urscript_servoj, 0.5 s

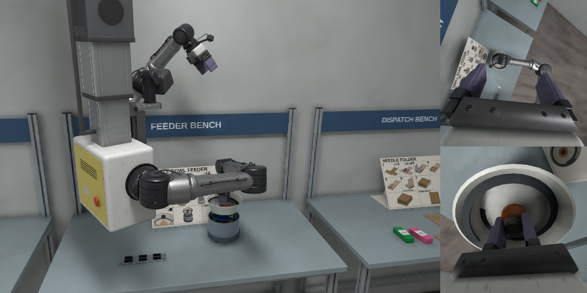R joints 87 17 -100 90 87 -79 131, 524 -15 189, 0 0 -100, 84 55 0, 30. L joints 135 18 -71 70 105 -100 51, 470 45 803, 50 -32 -80, -27 -94 20, 94. Torso joints 447. Base. Camera -470 -1156 922, 62 73 -29, 77 -64 2
servoj([1.5099, 0.2930, -1.7476, 1.5727, 1.5136, -1.3784, 2.2806]) # right
rq_move(172) # right
servoj([2.3534, 0.3137, -1.2457, 1.2170, 1.8317, -1.7415, 0.8905]) # left
rq_move(0) # left
set_torso([0.447])
set_base([0.000, 0.000, 0.0000])

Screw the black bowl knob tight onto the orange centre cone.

servoj([1.5090, 0.2934, -1.7479, 1.5722, 1.5133, -1.3765, 2.7009]) # right
rq_move(132) # right
servoj([2.3528, 0.3143, -1.2457, 1.2191, 1.8316, -1.7409, 0.8915]) # left
